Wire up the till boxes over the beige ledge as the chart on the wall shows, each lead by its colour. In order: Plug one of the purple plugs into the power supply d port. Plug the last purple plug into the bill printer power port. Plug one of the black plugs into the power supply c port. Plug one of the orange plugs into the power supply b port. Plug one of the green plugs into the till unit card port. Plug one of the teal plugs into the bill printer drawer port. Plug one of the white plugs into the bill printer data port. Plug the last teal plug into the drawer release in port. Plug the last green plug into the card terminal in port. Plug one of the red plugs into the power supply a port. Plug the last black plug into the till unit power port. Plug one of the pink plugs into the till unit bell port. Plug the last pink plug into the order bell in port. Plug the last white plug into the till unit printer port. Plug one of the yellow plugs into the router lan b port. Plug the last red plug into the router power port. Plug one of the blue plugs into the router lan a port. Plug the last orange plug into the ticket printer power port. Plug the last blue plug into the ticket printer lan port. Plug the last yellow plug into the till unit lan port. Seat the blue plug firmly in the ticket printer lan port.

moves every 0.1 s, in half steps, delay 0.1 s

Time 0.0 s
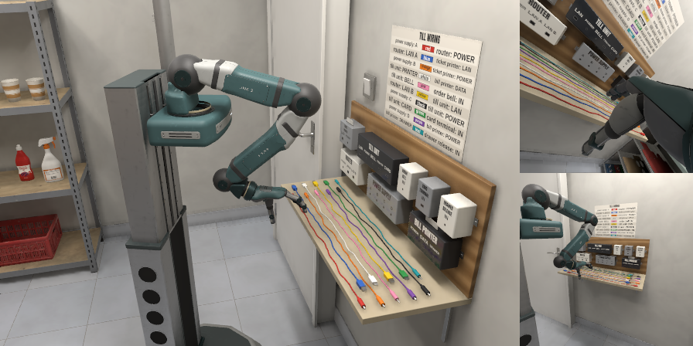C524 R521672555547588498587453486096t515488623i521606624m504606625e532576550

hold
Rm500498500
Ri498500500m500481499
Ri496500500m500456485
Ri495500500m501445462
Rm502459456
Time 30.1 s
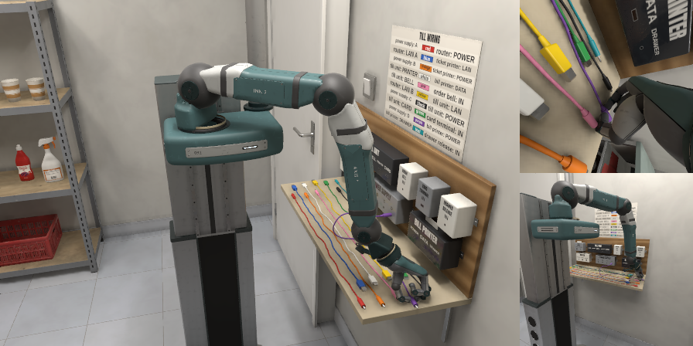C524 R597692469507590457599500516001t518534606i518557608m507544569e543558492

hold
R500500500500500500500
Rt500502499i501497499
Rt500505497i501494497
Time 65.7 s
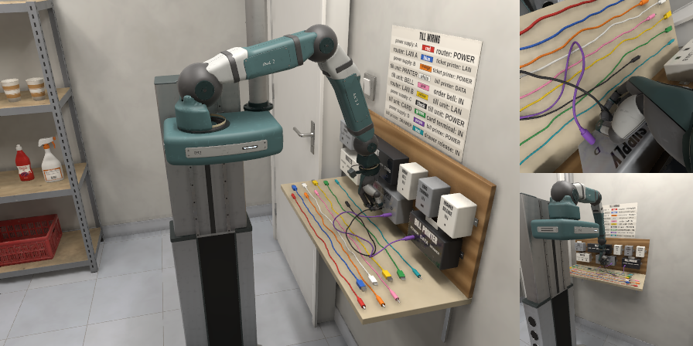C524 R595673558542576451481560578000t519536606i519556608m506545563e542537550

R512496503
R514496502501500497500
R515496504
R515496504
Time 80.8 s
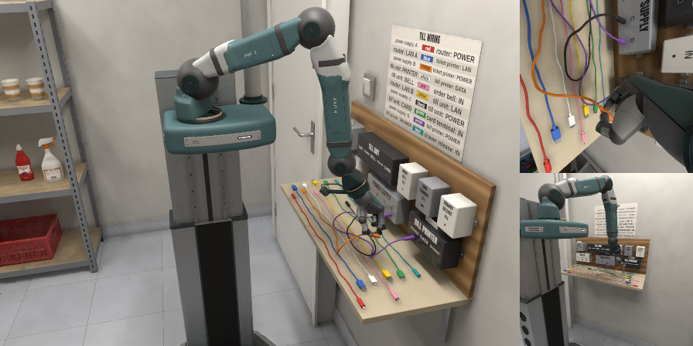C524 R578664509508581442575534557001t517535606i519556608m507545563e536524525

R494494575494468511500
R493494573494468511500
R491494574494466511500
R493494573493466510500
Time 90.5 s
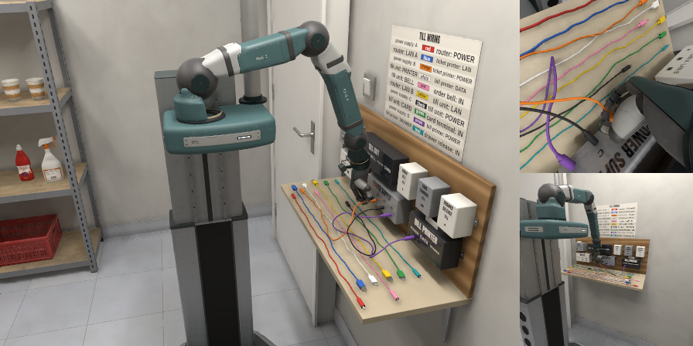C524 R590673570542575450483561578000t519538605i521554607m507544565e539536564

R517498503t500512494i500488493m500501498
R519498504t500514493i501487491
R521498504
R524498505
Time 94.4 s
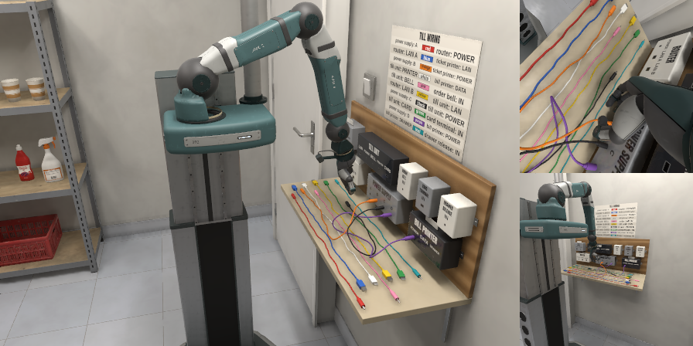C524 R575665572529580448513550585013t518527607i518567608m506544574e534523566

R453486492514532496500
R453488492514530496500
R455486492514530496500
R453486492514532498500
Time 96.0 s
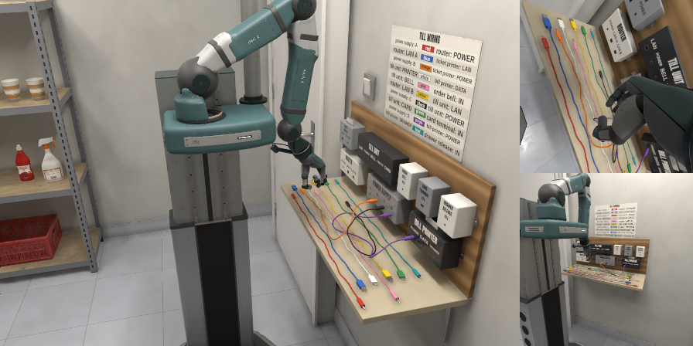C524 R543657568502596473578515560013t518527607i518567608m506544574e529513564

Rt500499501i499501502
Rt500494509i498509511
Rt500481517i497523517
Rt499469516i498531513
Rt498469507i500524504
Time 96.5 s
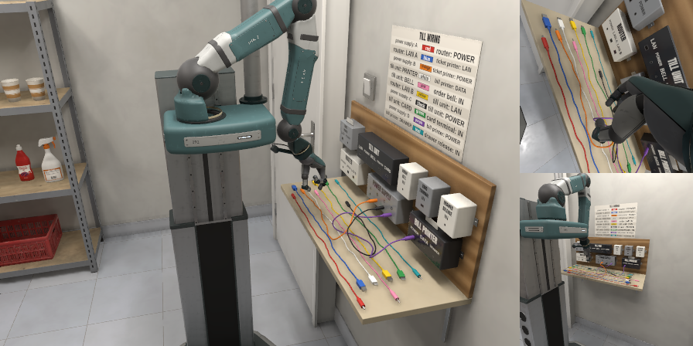C524 R543657567502596473578515560026t518520616i515578620m506544574e529513564

Rt498479499i501515498
hold
Rt499496499
hold
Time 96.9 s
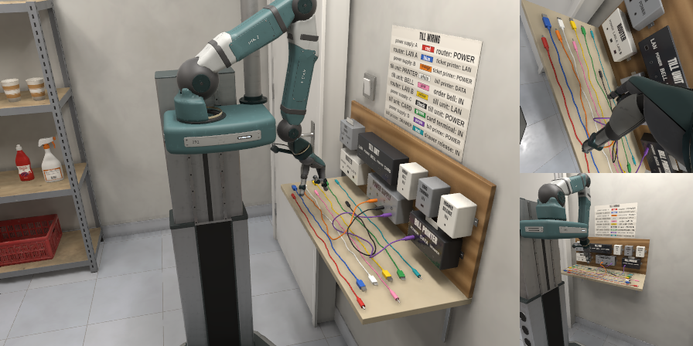C524 R543657567502596473578515560069t516489623i515602625m506544574e529513564

hold
B501500500
B505500500
B512500500
B521500500
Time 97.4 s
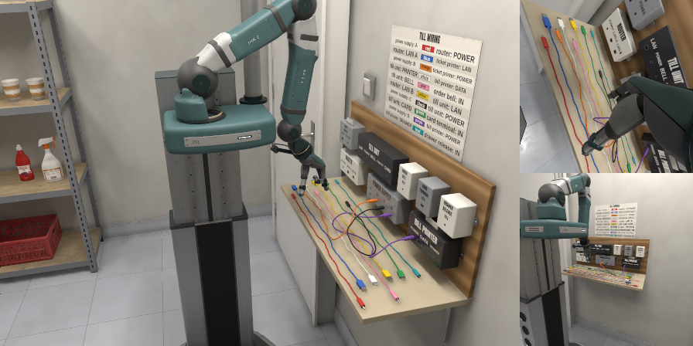C524 R543657567502596473578515560071t515488623i515603625m506544574e529513563

B529500500
B536500500
B542500501
B549500501
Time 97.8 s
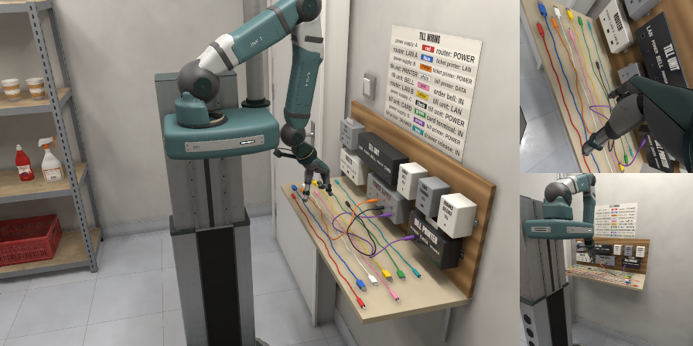C524 R546657555502596473578515560071t515488623i515603625m506544574e532513551

B554500501
B559500500
B564500500
B568500501
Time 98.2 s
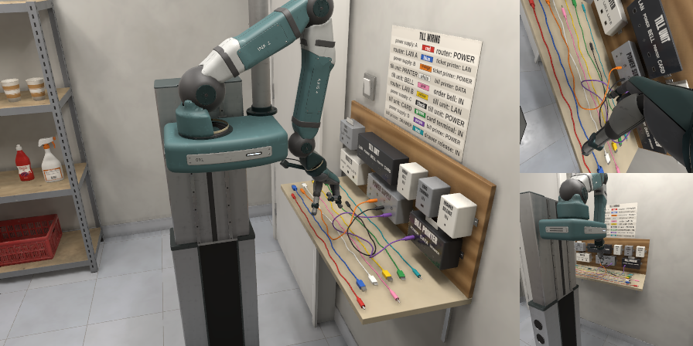C524 R551657533502596473578515561071t515488623i515603625m506544574e537513529

B569500501
B570500501
B571500501
B572500501
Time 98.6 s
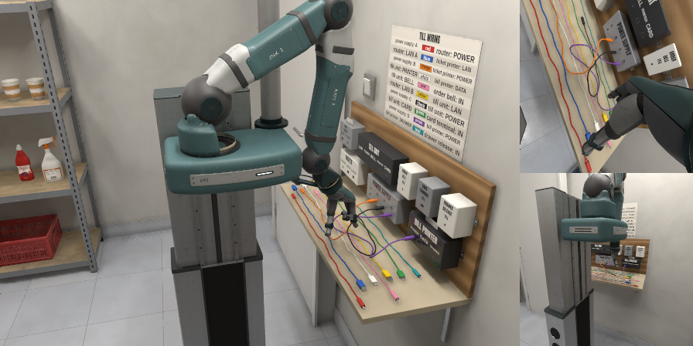C524 R557657504502596473578515561071t515488623i515603625m506544574e543513500

B571500501
B568500501
B565500501
B562500500
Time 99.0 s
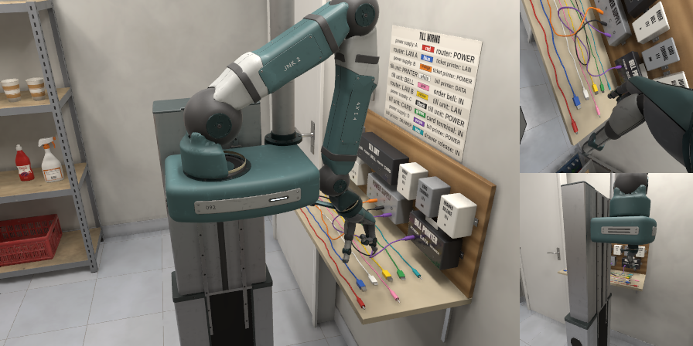C524 R564657474502596473578515561071t515488623i515603625m506544574e549513470

B558500500
B552500501
B546500501
B540500501
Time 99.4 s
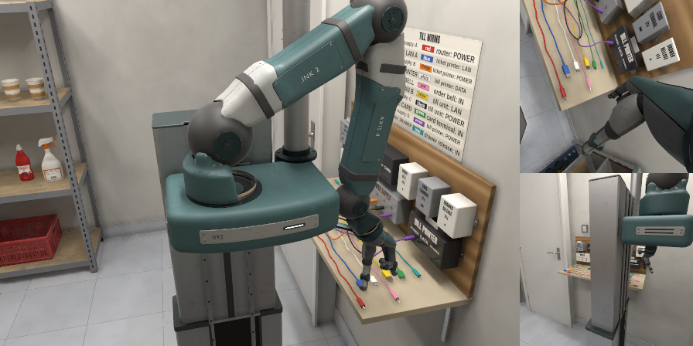C524 R570657447502596473578515561071t515488623i515603625m506544574e556513441

B533500500
B525500500
B517500500
B510500500
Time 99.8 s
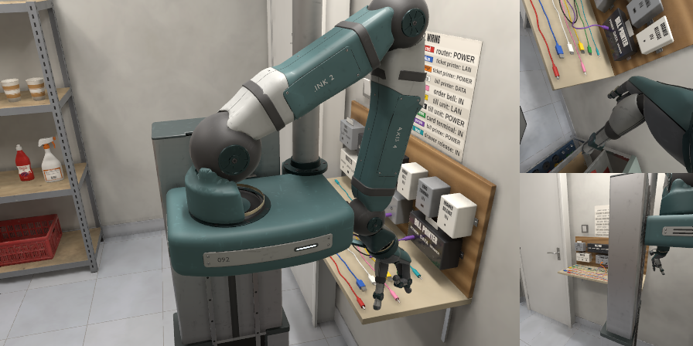C524 R572657434502596473578515561071t515488623i515603625m506544574e558513430

B503500502
B500500510
B499500521
B500500534
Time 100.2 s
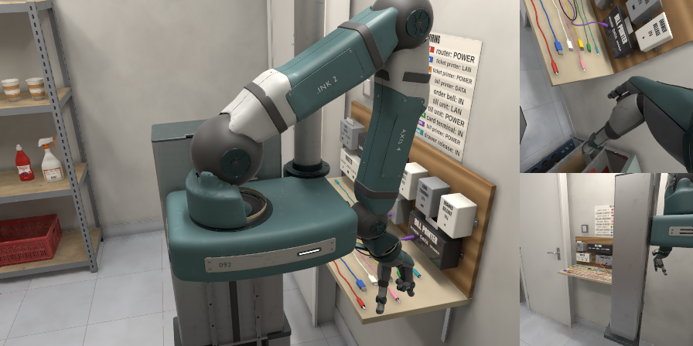C524 R573657434503596473577515562071t515488623i515603625m506544574e558513430

R498500501 B500500545
B500500554
B500500562
B500500569
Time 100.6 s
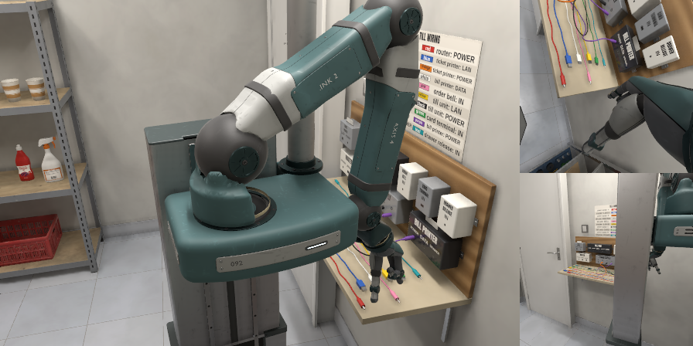C524 R570657445506596474568515571071t515488623i515603625m506544574e557513439

R501500502 B500500574
B500500577
B500500579
B500500577
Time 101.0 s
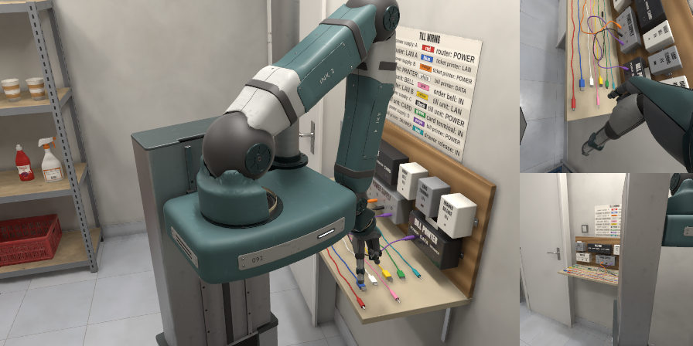C524 R563657463511596476551515585071t515488623i515603625m506544574e551513455

B500500574
B500500570
B500500564
B500500556
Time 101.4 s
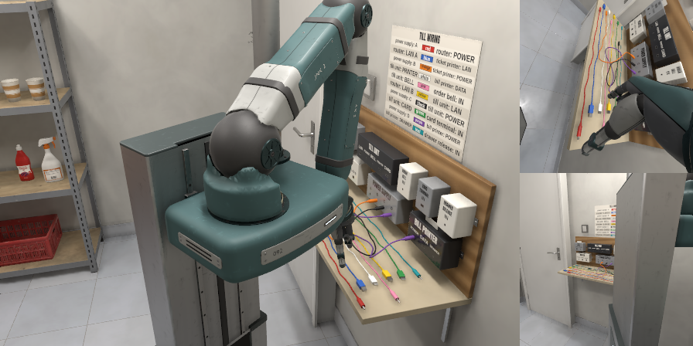C524 R552657480517596479531515594071t515488623i515603625m506544574e542513468

R499498498 B500500546
B500500536
B500500524
B500500512
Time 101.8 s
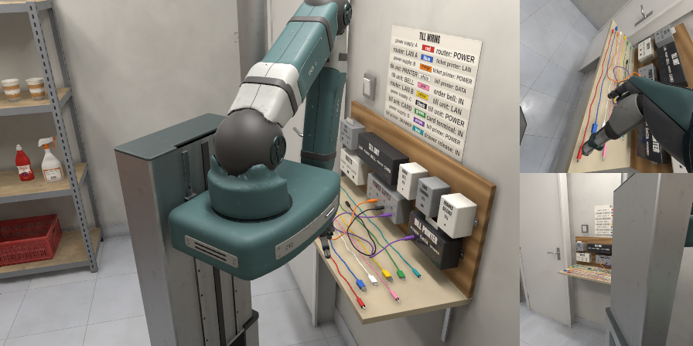C524 R542656489520596482516515597071t515488623i515603625m506544574e534513477

R502500499
hold
hold
hold
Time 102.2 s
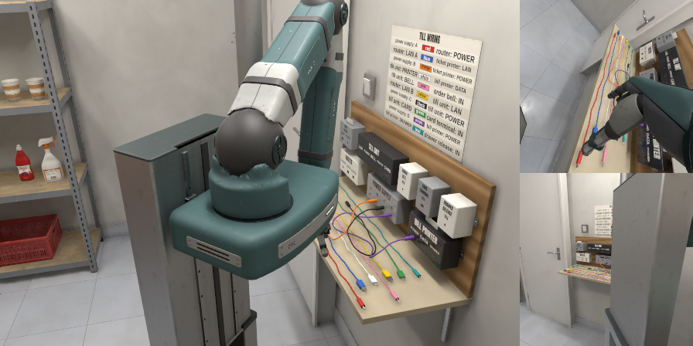C524 R542656490520596482515515598071t515488623i515603625m506544574e534513477

R517506499503514503500t500507502i500492501
R535512495510528507500t500512502i500487501
R543516494512534508500t500512501
R543516494512534508500t500511500
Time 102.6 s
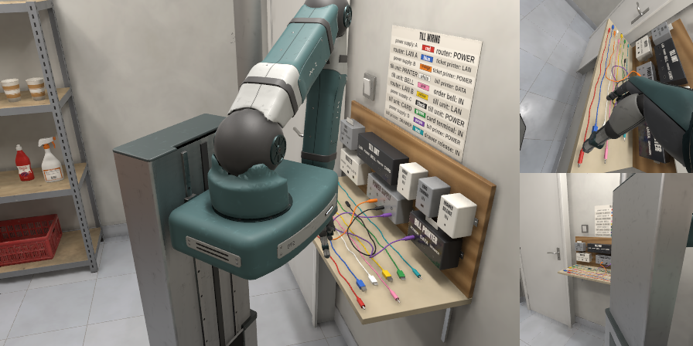C524 R545658489516597483525513596060t515494625i515595627m506544574e537514476

R541514495512534508500t500509499i500493499
R541514495512534508500t500510500i500490500
R543516494514534507500t500511500i500489500
R545516493514534507500t500511500i500489500
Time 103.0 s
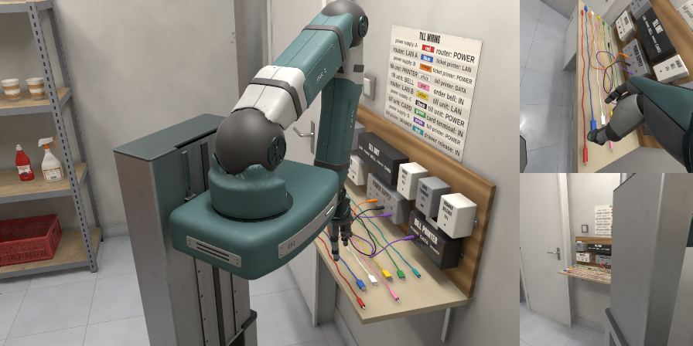C524 R553661489506599489548507587042t515507624i515584626m506544574e545519474

R545516493514532507500t500510500i500488500
R545516493516532506500t500509500i500489500
R544516491516532506500t500509500i500493500
R544516491516532506500t500502499i500494499
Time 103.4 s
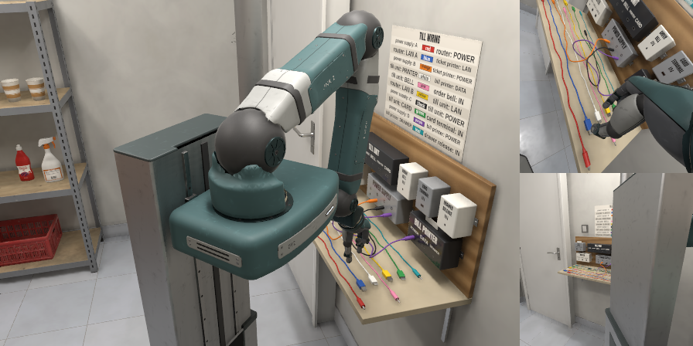C524 R564665488499600501570500571020t515521625i515569626m506544574e553525470

R544516491516532506500t501514496i502483495m500500498
R544518491516532506500t500503499i500496499m500500499
R546518490516532506500t501514497i502489496m500500498
R547518492518532505500t499497502i498509502m500500501
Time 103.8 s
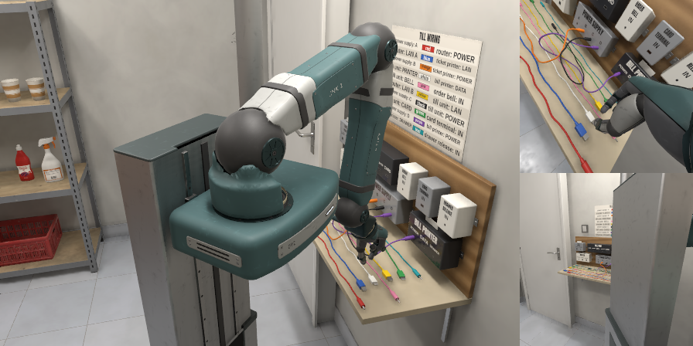C524 R572669488495599512584498554005t516530622i517557623m506544573e558530468

R546518490518532507500
R546518490518532507500i498510503
R546520490519530504500
R546520490519530504500
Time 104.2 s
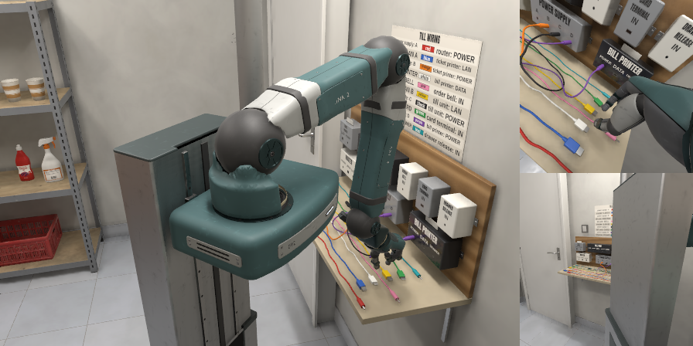C524 R582672487494596526595497532011t515528624i515565625m506544574e563536464

R547518492520530506500
R546520490520530506500
R546522490522530505500
R546520490521528504500
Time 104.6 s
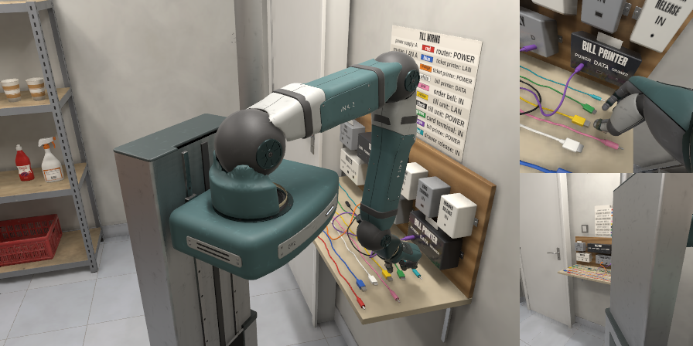C524 R593677486498590543600498507013t515527624i515566626m506544574e569545459

R530510493512516501500
hold
hold
R499500498500500500500
